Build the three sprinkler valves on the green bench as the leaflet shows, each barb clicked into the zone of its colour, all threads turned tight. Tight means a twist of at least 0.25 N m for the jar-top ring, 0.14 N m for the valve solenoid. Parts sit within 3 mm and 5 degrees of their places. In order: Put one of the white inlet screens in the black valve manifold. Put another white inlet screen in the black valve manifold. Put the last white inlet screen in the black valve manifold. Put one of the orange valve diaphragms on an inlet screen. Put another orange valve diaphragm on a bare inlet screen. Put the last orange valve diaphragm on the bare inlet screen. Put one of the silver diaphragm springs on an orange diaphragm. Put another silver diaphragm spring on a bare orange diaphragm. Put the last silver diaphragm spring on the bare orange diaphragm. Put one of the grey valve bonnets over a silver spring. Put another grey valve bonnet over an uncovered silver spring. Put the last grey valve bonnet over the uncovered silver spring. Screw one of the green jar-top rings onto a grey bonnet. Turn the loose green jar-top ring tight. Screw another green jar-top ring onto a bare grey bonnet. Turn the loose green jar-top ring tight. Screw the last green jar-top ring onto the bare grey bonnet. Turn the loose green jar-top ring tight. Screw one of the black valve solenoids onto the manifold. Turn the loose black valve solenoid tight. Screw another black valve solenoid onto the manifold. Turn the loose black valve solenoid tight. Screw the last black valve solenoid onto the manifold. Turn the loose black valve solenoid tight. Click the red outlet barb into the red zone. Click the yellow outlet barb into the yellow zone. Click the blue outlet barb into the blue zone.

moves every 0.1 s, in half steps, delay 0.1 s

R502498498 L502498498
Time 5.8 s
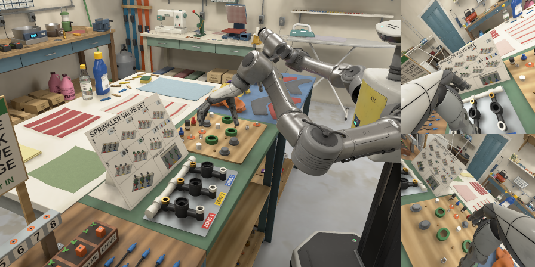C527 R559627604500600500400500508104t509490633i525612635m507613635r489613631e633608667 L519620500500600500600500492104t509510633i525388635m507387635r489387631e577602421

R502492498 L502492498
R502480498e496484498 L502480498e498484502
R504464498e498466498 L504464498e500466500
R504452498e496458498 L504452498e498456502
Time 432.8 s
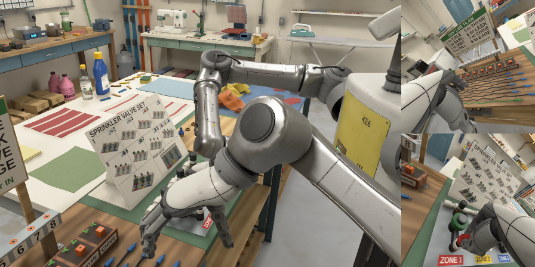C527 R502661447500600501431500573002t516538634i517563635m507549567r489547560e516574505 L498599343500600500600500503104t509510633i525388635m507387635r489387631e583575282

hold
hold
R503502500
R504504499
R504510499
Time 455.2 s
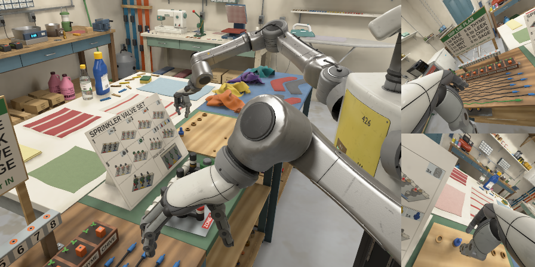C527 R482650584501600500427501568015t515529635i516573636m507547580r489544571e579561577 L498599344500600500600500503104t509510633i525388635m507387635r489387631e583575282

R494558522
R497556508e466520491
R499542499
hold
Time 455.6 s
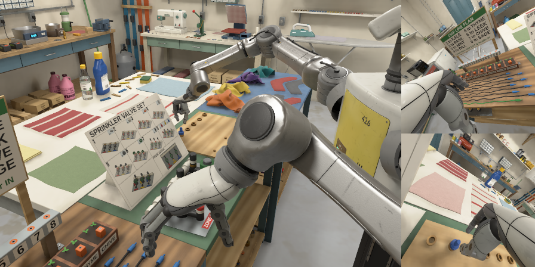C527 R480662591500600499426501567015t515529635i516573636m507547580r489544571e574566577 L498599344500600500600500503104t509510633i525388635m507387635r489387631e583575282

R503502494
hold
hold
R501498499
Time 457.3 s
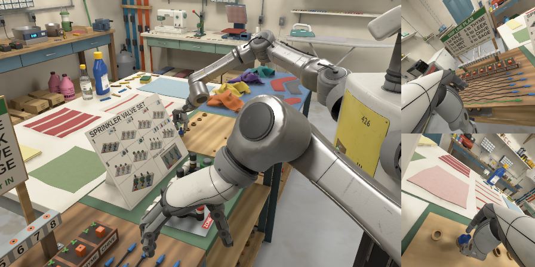C527 R480673591501600500426500568015t515529635i516573636m507547580r489544571e569570575 L498599344500600500600500503104t509510633i525388635m507387635r489387631e583575282

Rt501503500i500498500
Rt501506500i500494500
hold
Rt501505500i500494500
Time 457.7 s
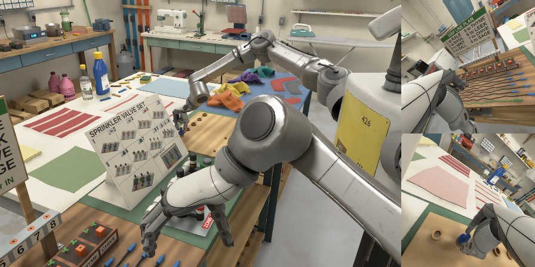C527 R480672591500600500426500568010t516533635i517570636m507547580r489544571e570570575 L498599344500600500600500503104t509510633i525388635m507387635r489387631e583575282

Rt501505500i501494500
Rt501505500i501494500
Rt501502500i501494500
Rt500505498i500494498
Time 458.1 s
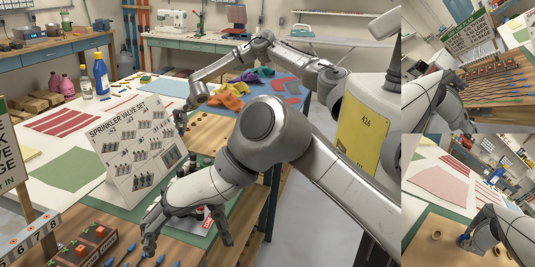C527 R480672591500600500426500568003t516537635i517565636m507547580r489544571e570570575 L498599344500600500600500503104t509510633i525388635m507387635r489387631e583575282

Rt501510496i501489496m500500497r500500497
Rt501516494i502486494
Rt501515495m500500496r500500497
Rt501515495i502486495m500500497r500500497
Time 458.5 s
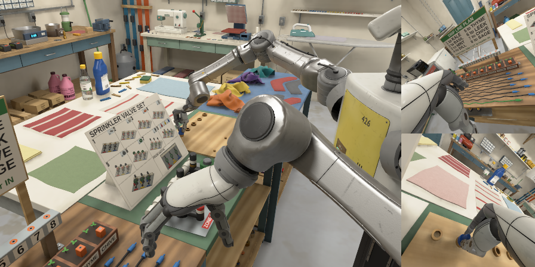C527 R480672591500600500426500568001t516537634i517563635m507547577r489544568e570570575 L498599344500600500600500503104t509510633i525388635m507387635r489387631e583575282

Rt501515496m500500497r500500497
Rt501515495m500500497r500500497
Rt501515496m500500497r500501497
R501494499t501514495m500500497r500501497
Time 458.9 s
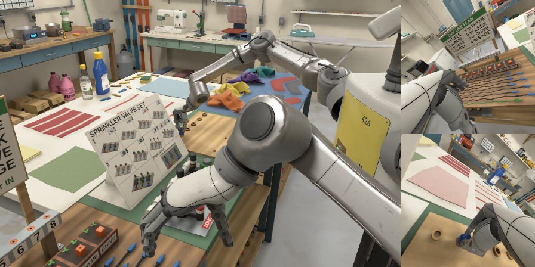C527 R480672591500600500426500568001t516538634i517563636m507548574r489544565e570570575 L498599344500600500600500503104t509510633i525388635m507387635r489387631e583575282

R501472499t501514496m500500497r500501497
R504448496t501514495m500500497
R513428479t501514496m500500497r500501498
R522420457t501514495m500501497
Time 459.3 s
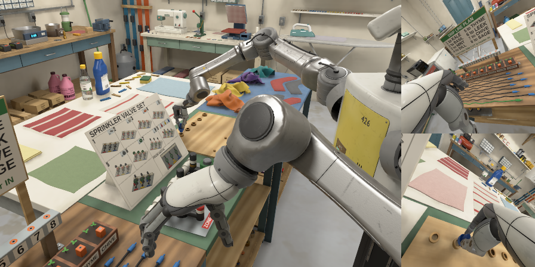C527 R480665590500600500426500568001t516538634i517563636m507548570r489545561e572568576 L498599344500600500600500503104t509510633i525388635m507387635r489387631e583575282

R534436432500502500500t501514496r500501499
R545460411t501514495
R548478402501502499500t501514496
R549490401500502497500t501514495
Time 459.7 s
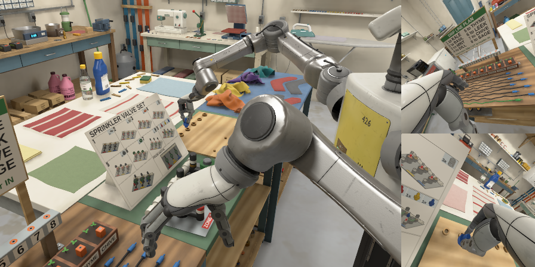C527 R490653572499600501427499569002t516538634i517563636m507549568r489546560e582560578 L498599344500600500600500503104t509510633i525388635m507387635r489387631e583575282

R552498401499502499500t501514496e496488496
R554500400499502499500t501514495
R554498400t501514496
R551500400500502497500t501514495
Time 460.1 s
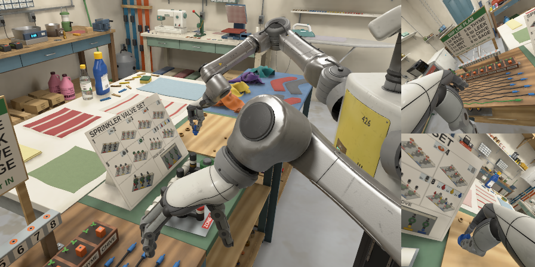C527 R499653553499600501428499570002t516538634i517563636m507549568r489546560e582558578 L498599344500600500600500503104t509510633i525388635m507387635r489387631e583575282

R551502400500504497500t501514496
R551500400t501514495
R554500400499502499500t501514495e439500473
R554502400499502499500t501514495e427500467
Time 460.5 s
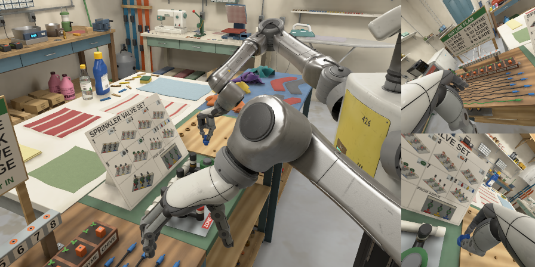C527 R510652532499600501430499571001t517538634i517563635m507549568r489546560e575559575 L498599344500600500600500503104t509510633i525388635m506387635r489387631e583575282

R552504401500502497500t501514496e415508457
R551508402500502497500t501514496e408516449
R545514414t501514496e410522442
R537522432500502497500t501514495
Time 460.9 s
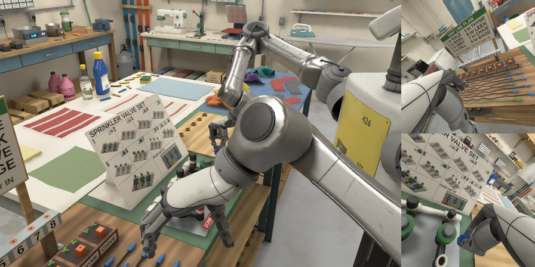C527 R521654511499600501431499572001t517538634i517563635m507549568r489546560e558560566 L498599344500600500600500503104t509510633i525388635m507387635r489387631e583575282

R524532458t501514495
R512536481t501514495
R506524495t501513496
Rt501513496
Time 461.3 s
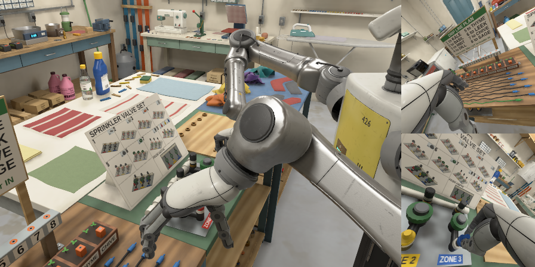C527 R525660503500600501431500573001t517538634i517563635m507549568r489546560e545567557 L498599344500600500600500503104t509510633i525388635m507387635r489387631e583575282

R504500502t501514496
Rt501514495
Rt501514495
Rt501514495
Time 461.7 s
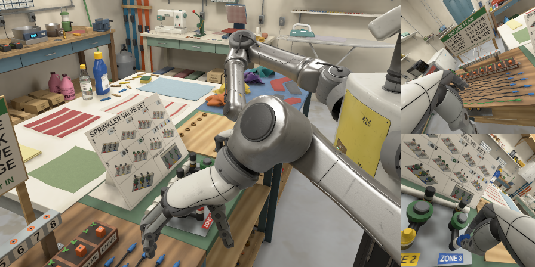C527 R525661503500600501431500573001t517538634i517563635m507549568r489546560e544567557 L498599344500600500600500503104t509510633i525388635m507387635r489387631e583575282

R501500501t501514496
Rt501514496
Rt501514496
R501498501t501514495
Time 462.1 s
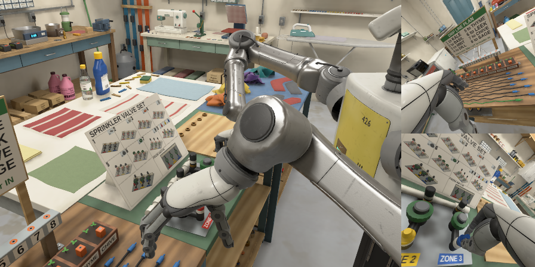C527 R525661503501600501431500573001t517538634i517563635m507549568r489546560e544567557 L498599344500600500600500503104t509510633i525388635m507387635r489387631e583575282

Rt501514495
Rt501514495
R503502503498500504500t501513496
R504504504500500511500t500513496
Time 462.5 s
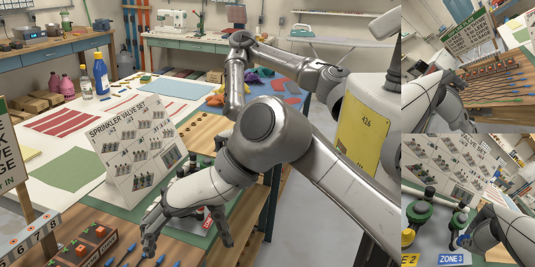C527 R525661503500600501431500573001t517538634i517563635m507549568r489546560e545567557 L498599344500600500600500503104t509510633i525388635m507387635r489387631e583575282

R503506503500500511500t500514496
R501510501t501514495
R503514500t501514495
R501516501t500514495
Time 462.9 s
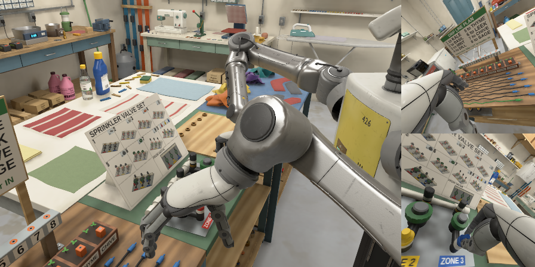C527 R525663503495600500431496573001t517538634i517563635m507549568r489546560e544569557 L498599344500600500600500503104t509510633i525388635m506387635r489387631e583575282

R501512501t500514496
Rt500513496
Rt500514496
Rt500514495
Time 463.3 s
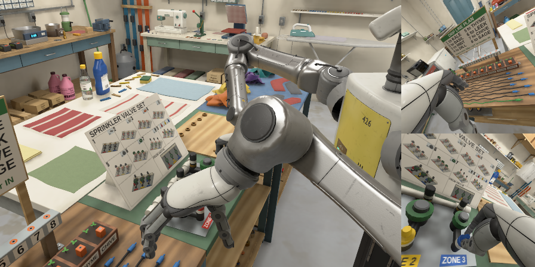C527 R525665503494600500432496573001t516538634i517563635m507549568r489546560e543571557 L498599343500600500600500503104t509510633i525388635m506387635r489387631e583575282

Rt500514495
R503506503t501522492i504479491m500500501r500500501
R503508503t503529487i506471486
R503512503t503530487
R503516503t502530487r500500499
R503520503t503529487m500500499
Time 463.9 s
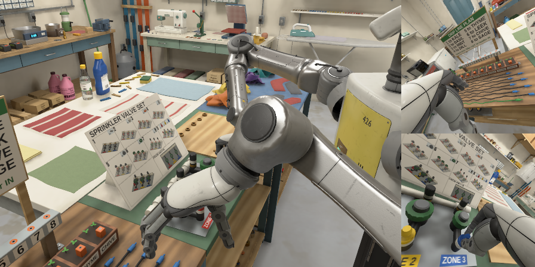C527 R525665503494600500432496573000t517539634i517562635m507549568r489546561e543571557 L498599343500600500600500503104t509510633i525388635m507387635r489387631e583575282

R501524504t503529487i506471486
R501524504t503529487
Rt503530487
R501522504t503529487
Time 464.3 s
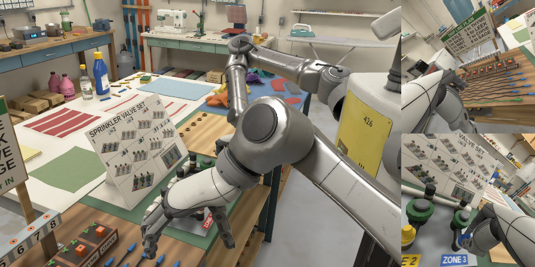C527 R525666503494600500432495573001t517539633i517562635m507549567r489546560e543572557 L499599343500600500600500503104t509510633i525388635m507387635r489387631e583575282

Rt503529487
Rt503529487
R501518504t504530487
R501510504t503530488
R501502504t503530488
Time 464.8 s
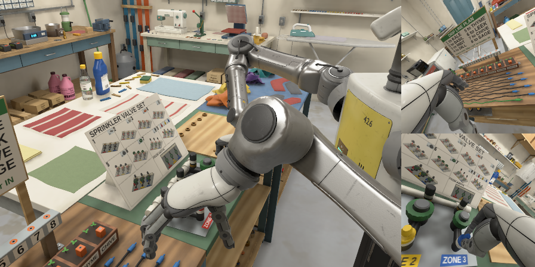C527 R525665503494600500432496573001t517538633i517562635m507549567r489546560e543572557 L498599343500600500600500503104t509510633i525388635m507387635r489387631e583575282

R503496503t503530487
R503492503t504530487
Rt504530486
Rt504530487
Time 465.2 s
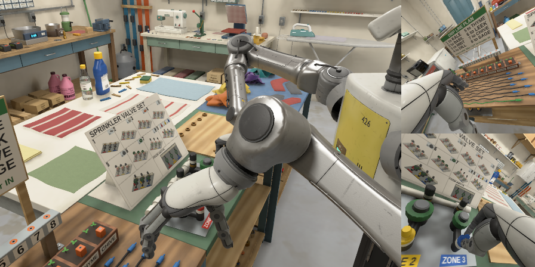C527 R525665503495600500431496573001t516538634i517561635m507549567r489546560e544571557 L498599344500600500600500503104t509510633i525388635m507387635r489387631e583575282

Rt504530487
Rt504531486
Rt502516495i503485495
Rt500501500i500500501
Rt500499500i500501500
hold
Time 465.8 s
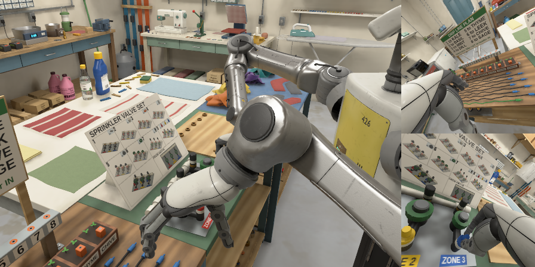C527 R525665503495600500432496573003t516536635i518563636m507549567r489546560e544571557 L498599344500600500600500503104t509510633i525388635m507387635r489387631e583575282

Rt500500499i500500499
Rt500500499i500501499
Rt499496499i499504499m500500501r500500501
Rt499494500i499509500m500500502r500498505
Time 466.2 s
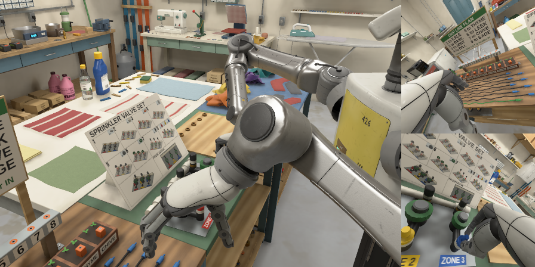C527 R525664503495600500432496573006t516534634i517565635m507549567r489546560e544571557 L498599344500600500600500503104t509510633i525388635m507387635r489387631e583575282

Rt499494500i499508500m499498508r500499506
Rt499497501i499504501m499499505r500499506
R501488501m499499508r500499506
R501468501t500501500i500499500r500499505
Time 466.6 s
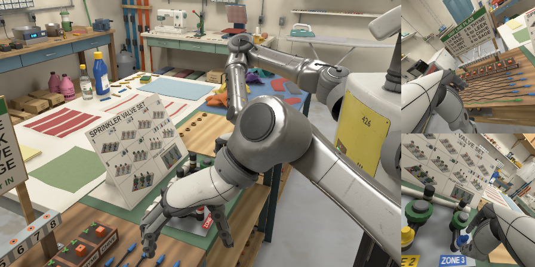C527 R525664503495600500432496573015t515529634i516573635m507547573r489545567e544571557 L498599344500600500600500503104t509510633i525388635m507387635r489387631e583575282

R504442504t499497500i500503500m500500506e521456508
R505422511t499494500i500506500m500500502e539440518
R508416529t500498500i500502500m500500502
R513426551t500497500i500503500
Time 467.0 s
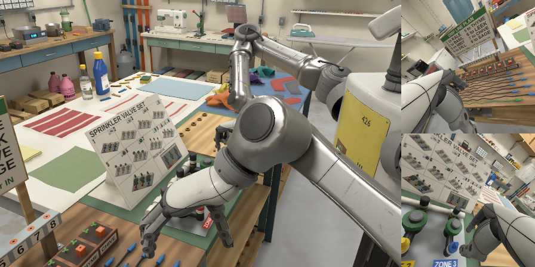C527 R525650505494600500431496573020t514525635i516576636m507547579r489544571e549562560 L498599344500600500600500503104t509510633i525388635m507387635r489387631e583575282

R515440571t499495500i500505500
R517454583t499493500i500507500
R515466580r500500501
R514474564
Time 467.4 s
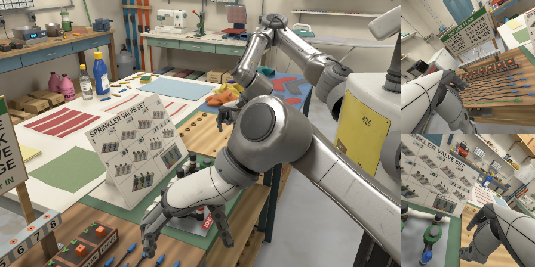C527 R529637523495600500431496573029t513519634i516583636m507547580r489544571e583554576 L498599344500600500600500503104t509510633i525388635m507387635r489387631e583575282

R509482541
R505492517
hold
hold
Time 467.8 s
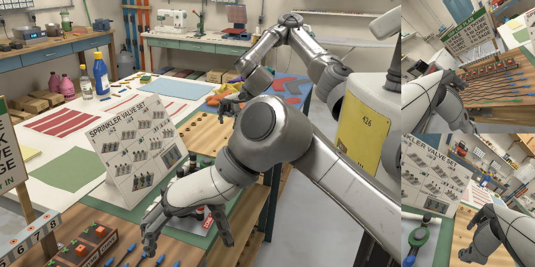C527 R530635528495600500431496573030t513518634i516583636m507547580r489544572e592554579 L498599344500600500600500503104t509510633i525388635m507387635r489387631e583575282

hold
R503498500
hold
hold
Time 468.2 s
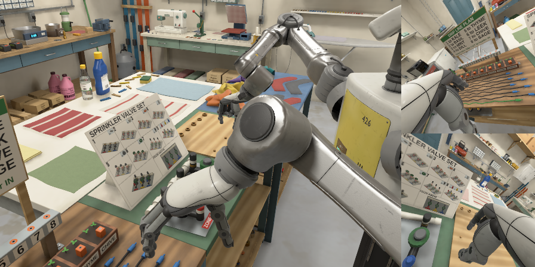C527 R530635528495600500431496573030t513518634i516583636m507547580r489544572e592554579 L498599344500600500600500503104t509510633i525388635m507387635r489387631e583575282

hold
hold
hold
hold
